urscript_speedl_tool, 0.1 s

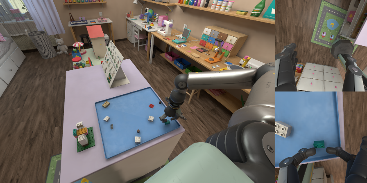R 201 637 398, -1 100 0, 97 0 26, 23, tips 0 -22 129, 23 102 130, 0 20 130, -23 103 129. L -667 342 -59, 0 100 0, 85 0 52, 126, tips 0 76 145, 23 -74 147, 0 -74 147, -23 -74 147. Base. Head -32 43. Camera 674, 0 69 72, 100 0 0

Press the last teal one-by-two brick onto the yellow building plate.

speedl(in_tool([0.003, -0.013, 0.013, 0.00, 0.00, -0.04]), a=5) # right
rq_move(208) # right
set_thumb([0.000, 0.000, 0.000]) # right
set_index([0.000, 0.000, 0.000]) # right
set_middle([0.000, 0.000, 0.000]) # right
set_ring([0.000, 0.000, 0.000]) # right
speedl(in_tool([0.000, 0.000, 0.000, 0.00, 0.00, 0.00]), a=5) # left
rq_move(0) # left
set_thumb([0.000, 0.000, 0.000]) # left
set_index([0.000, 0.000, 0.000]) # left
set_middle([0.000, 0.000, 0.000]) # left
set_ring([0.000, 0.000, 0.000]) # left
set_base([0.000, 0.000, 0.00])
set_head([0.00, 0.00])
